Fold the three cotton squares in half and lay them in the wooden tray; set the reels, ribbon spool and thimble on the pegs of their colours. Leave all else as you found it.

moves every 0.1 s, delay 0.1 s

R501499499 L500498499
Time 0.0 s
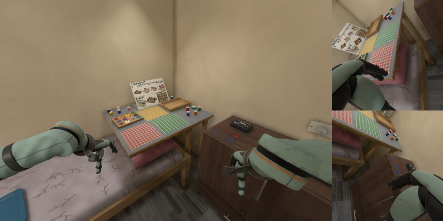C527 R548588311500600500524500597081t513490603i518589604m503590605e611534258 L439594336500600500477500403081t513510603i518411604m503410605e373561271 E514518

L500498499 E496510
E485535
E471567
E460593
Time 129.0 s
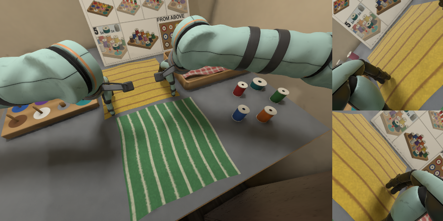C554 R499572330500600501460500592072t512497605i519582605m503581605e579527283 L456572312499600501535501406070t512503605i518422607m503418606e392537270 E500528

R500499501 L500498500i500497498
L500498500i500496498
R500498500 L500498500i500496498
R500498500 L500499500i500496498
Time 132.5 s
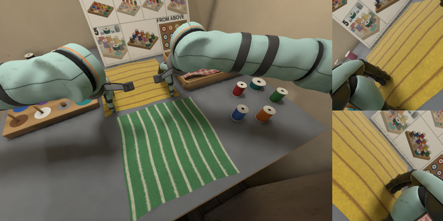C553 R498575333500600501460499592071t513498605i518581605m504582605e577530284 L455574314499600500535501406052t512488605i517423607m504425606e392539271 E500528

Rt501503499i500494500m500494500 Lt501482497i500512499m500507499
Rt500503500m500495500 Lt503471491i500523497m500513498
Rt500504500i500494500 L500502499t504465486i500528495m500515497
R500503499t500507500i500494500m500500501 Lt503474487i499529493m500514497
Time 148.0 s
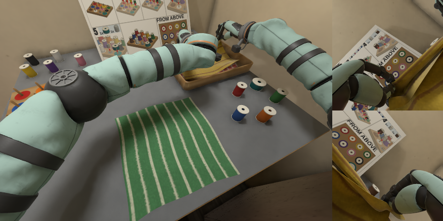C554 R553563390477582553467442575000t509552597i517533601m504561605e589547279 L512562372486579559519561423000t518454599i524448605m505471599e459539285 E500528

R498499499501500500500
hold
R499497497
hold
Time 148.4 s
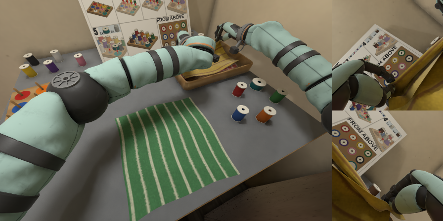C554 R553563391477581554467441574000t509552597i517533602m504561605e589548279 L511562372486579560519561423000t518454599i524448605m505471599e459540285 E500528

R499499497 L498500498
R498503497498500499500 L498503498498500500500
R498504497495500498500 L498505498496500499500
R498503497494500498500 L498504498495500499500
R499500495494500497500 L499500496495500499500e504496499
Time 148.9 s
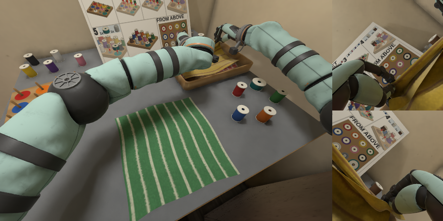C554 R553565391478584550466446577000t509552597i517533602m504561605e587547280 L511565372486581557519558421000t518454599i524448605m505471599e460540284 E500528

R501493491495500497500e499490501 L501494492495500499500
R503490488495500498500e503489499 L502491489494500499500
R503491487495500498500 L502491488494500498500
R503495488494500497500 L502495489493500498500
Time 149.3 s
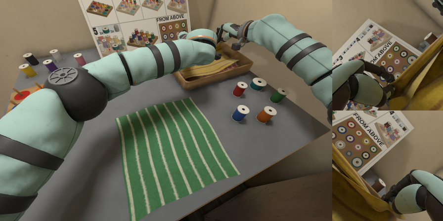C554 R554564388481588543465453581000t509552597i517533601m504561605e590543279 L512563369488586549520551416000t518454599i524448605m505471599e460537284 E500528

R503497490493500497500 L502497490493500498500
R503498490493500497500 L502498490492500498500
R503497489493500497500 L502498489492500498500
R502497490493500497500 L503498489492500498500
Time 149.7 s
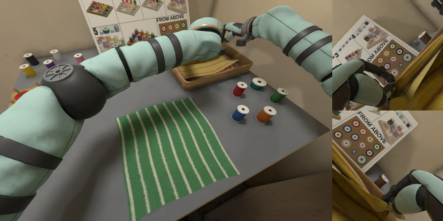C554 R556564383485593534463463585000t509552597i517533601m504561605e591540278 L514563365491592539521540411000t518454599i525448605m505471599e460536284 E500528

R502499491493500496500 L502499491493500498500
R502500492493500496500 L501500492493500498500i492521490
R501501493492500497500 L501502492493500498500
R501501493492500497500 L501502492494500498500
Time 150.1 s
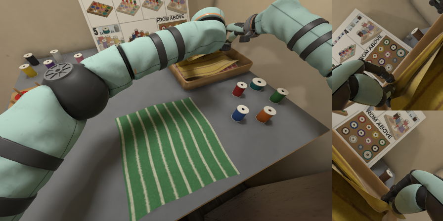C554 R557564380490597523462474589000t508552597i517533601m504561605e589538279 L516564362493596529522529407000t517453598i522448605m505471599e462535284 E500528

R501501494494500497500 L500502493495500499500
R501501495496500497500 L500501494496500499500i496523489
R500500496496500498500 L500501495497500499500
R499499497
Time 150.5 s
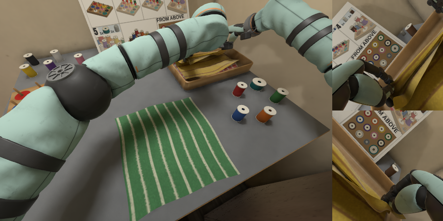C554 R558566378494599515461484591000t508552597i517533601m504561605e587536280 L517565359495598522523522405000t516453598i519447605m505471599e463535283 E500528

R499499497 L498500498
L498499498
hold
hold
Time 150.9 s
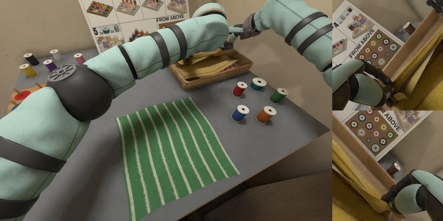C554 R558566378494599513461485591000t508552597i517533601m504561605e587536280 L517566359495598521523521405000t516453598i518447605m505472599e463536283 E500528

hold
R500499497499500499500 L498500497498500500500
R501500496498500498500 L499501496496500499500
R501500496498499498500 L499501495495499498500
R501500496498499499500 L499500495495499499500
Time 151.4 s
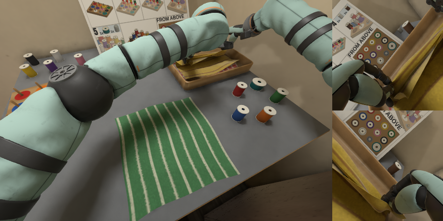C554 R558567377496599511460488591000t508552597i517533601m504561605e586536280 L517567358496599517523517404000t516453598i518447605m505472599e464536283 E500528

hold
hold
hold
R500498498t508515490i497485490m500491497 Lt501484489i499522490m500500501
Rt505494504i500505502m500502500 Lt498504503i500506499m498481508
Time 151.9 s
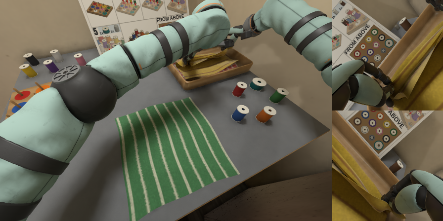C554 R559567377496599510460490591000t508552597i517533601m504561605e586536281 L518567358496599513524514404000t516453598i518447605m505472599e465535283 E500528

Rt503460510i502534507m500517501 Lt497533509i499481503m498456509
Rt499445508i502545505m500523501 Lt496551506i498471500m499448505
Rt502451504i502541502m500521500 Lt497549502i499470498m501460499
Rt503470498i499525497m500511499 Lt499529497i500483497m501481497
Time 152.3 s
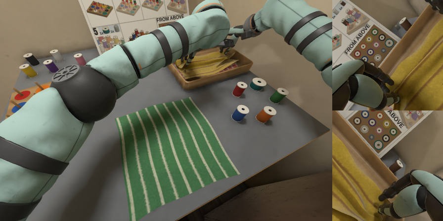C554 R559567377496599510460490591048t509513607i519569609m504579606e586536281 L517567358496599513524514404049t513488607i518425607m503427608e465535283 E500528

Lt500511498i500494499m500492499
Rt502495499
Lm500499500
hold
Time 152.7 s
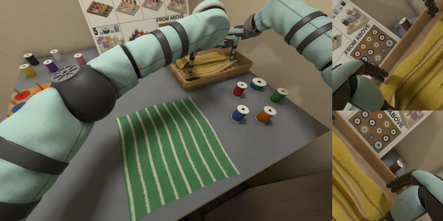C554 R559567377496599510460490591079t513494605i518585606m504586605e586536281 L517567358496599513524514404079t513507604i518414605m503415606e465535283 E500528

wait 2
L498499497
R498498497 L497499497
L496498497
R498498497
hold
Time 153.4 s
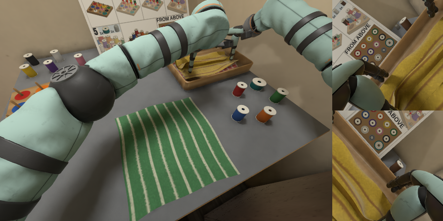C554 R559567377496599510460490591079t513494605i518585606m504586605e586536280 L517567357496599513524514404079t513507604i518414605m503415606e464536283 E500528

hold
R500493496 L500494496
R501488495501501500500 L501489495501500500500
R502483493502501501500 L502485492502501500500
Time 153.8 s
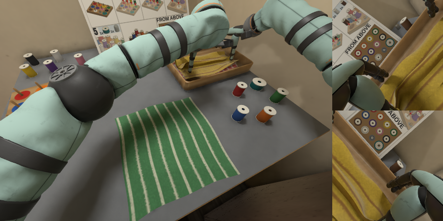C554 R559566376496599510460489591079t513494605i518585606m504586605e588535280 L517566357496599514524514404079t513507604i518414605m503415606e464535283 E500528

R503481491502500501500 L503482490503501500500
R503481489502500501500 L502481489502500500500
R503481489 L501482489501499500500
R503482488501500501500 L500483489501499500500
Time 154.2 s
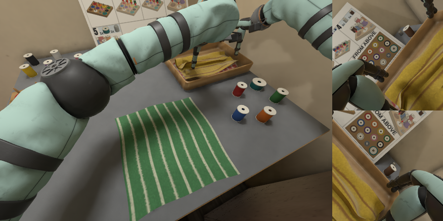C554 R560558373495599513461486591079t513494605i518585606m504586605e593533277 L519559354496599517523517404079t513507604i518414605m503415606e463532283 E500528

R503482487 L499483488501499500500
R504483486501500500500 L498483487501499500500
R504483486 L497483486501498501500
R503485487 L496486487e497492500
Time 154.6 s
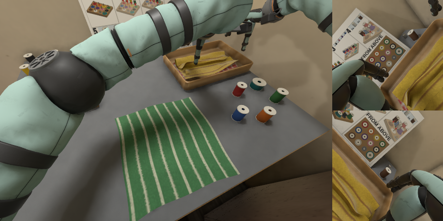C554 R562552368494599515461484591079t513494605i518585606m504586605e599530273 L519552349496598519525519405079t513507604i518414605m503415606e461529283 E500528

R502488488501499501500e506495496 L496488489501499500500
R502491490 L496491491
R501492492 L497492492
R500496495
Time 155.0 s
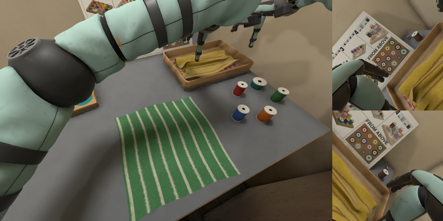C554 R564547364493599516461483590079t513494605i518585606m504586605e602528270 L518547345495598520526521406079t513507604i518414605m503415606e459526284 E500528

hold
hold
hold
hold
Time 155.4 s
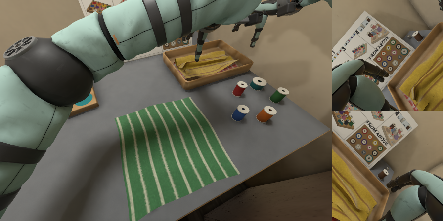C554 R564547363493599515461483590079t513494605i518585606m504586605e602527269 L517547345495598520526520406079t513507604i518414605m503415606e459526283 E500528

hold
R495501503499502499500t500505500i500497500m500494500 L499502504499502500500t500495500i500504500m500505500
R491505507497504499500t500511500i500491500m500489500 L500505511497504500500t500489500i500509500m500510500
R487509510496505499500t500511500i500490500m500488500 L500509516495506499500t500489500i500510500m500511500
R485512512495505498500t500509499i500491499m500495500 L500513518493508499500t500491500i500510500m500510500
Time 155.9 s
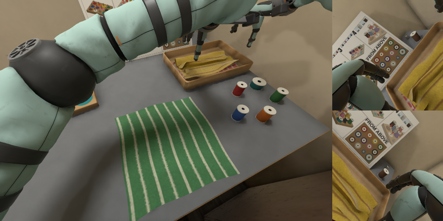C554 R562549366494599512464486592064t513501605i518578606m504578605e597528273 L518549348496599516522517404065t513499605i518422606m503422606e461527283 E500528

R486515512495506497500t500503499i500497499m500495500 L500515517493509499500t500492500i500505500m500503499
R487515510495507497500t500502500i500497500 L499516515494509498500t500499500i500499500m500501500
R490516507495507498500t500508500i500496500m500496500 L499516512494509498500t499500500i500499500m500501500
R493517505495506498500t500501500i500498500m500499500 L499517508494508499500t500486498i500509499m500506499
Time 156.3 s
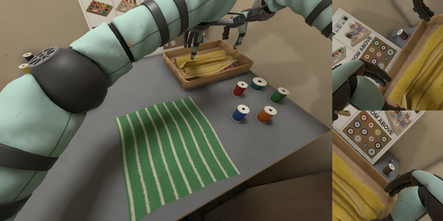C554 R556556371499600504472496596052t513507604i518572605m504572605e588529279 L518556356499600506509506401053t513492605i518427606m503427605e465530282 E500528

R495518503 L499519505496505499500t500499500i500500499m500502500
R496519501499501499500 L499519502t500498500i500501500m500501500
R497518500 L499518500t500507500m500498500
R498515500 L498516499500500500500m500499500
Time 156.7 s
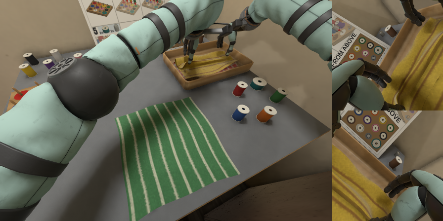C554 R555565373500600500476500597050t513508604i518571605m504571605e585532281 L519565358500600500503500400046t513488605i518429605m503430605e467534282 E500528

R499512499 L498512498
R499507498 L498508498
R499502498 L498503497
R499500498
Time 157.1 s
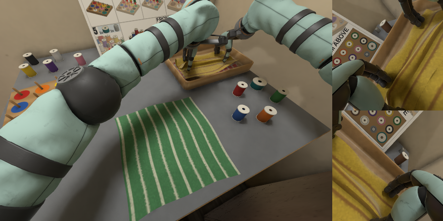C554 R554570373500600500477500597050t513508604i518571605m504571605e585534281 L519570359500600500503500400050t513492604i518430606m503429605e467536282 E500528

hold
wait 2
L498499497
R499499498
R499500498
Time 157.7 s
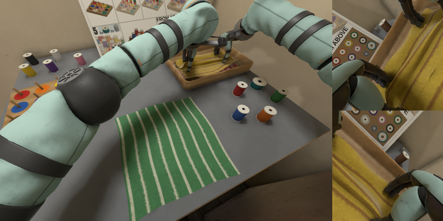C554 R554571373500600500477500597050t513508604i518571605m504571605e585535281 L519571359500600500503500400050t513492604i518430606m503429605e467536282 E500528

R499500498 L498499497
R499500498
L498499497
R499499498
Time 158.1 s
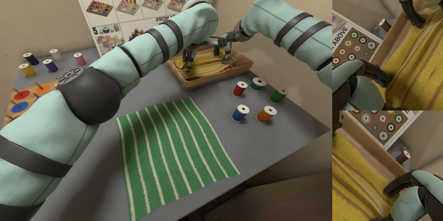C554 R554572373500600500476500597050t513508604i518571605m504571605e585535281 L519571359500600500503500400050t513492604i518430606m503429605e467536282 E500528

R499499498 L498499497
R499499498
hold
hold
R500499498 L498501497
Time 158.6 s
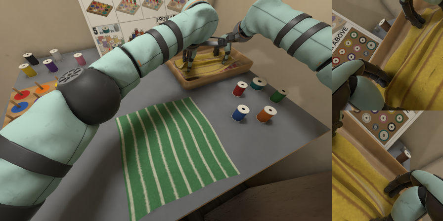C554 R554572373500600500476500597050t513508604i518571605m504571605e585535281 L519571359500600500503500400050t513492604i518430606m503430605e467536282 E500528

R500500498 L498503497
R499500498 L498504498500500499500i500499500m500499501
R499500498 L497505498
R499500498
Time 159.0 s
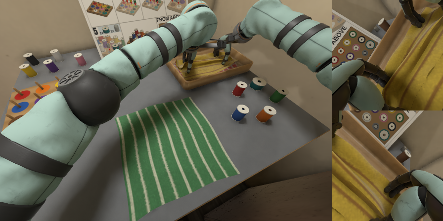C554 R555573373500600500476500597050t513508604i518571605m504571605e586536281 L519573359500600501503501400050t513492604i518429606m504429605e466538283 E500528

Li500499499
Rm499499500
hold
hold
Li500501500
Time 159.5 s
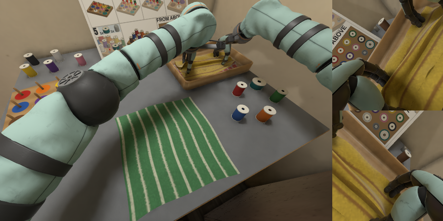C554 R555573373500600500476500597050t513508604i518571605m503571605e586536281 L519573359500600501503501400051t513492604i518429605m504429605e466538283 E500528

Rt500498500i500501500m500500501 Lt499501500i500499500m499499500
R500500498t500492500i500508500m500507500 L498501497t499508500i500494500m499492500
R500500496t500488500i500509500m500510500 L498501495t499514500i500489501m499486500
R500500496t500488500m500511500 L498501494t500515499m499485500
R500500496t500491499m500509500 L498501495t500511499m499487500
R500500496m500506500 L498501495
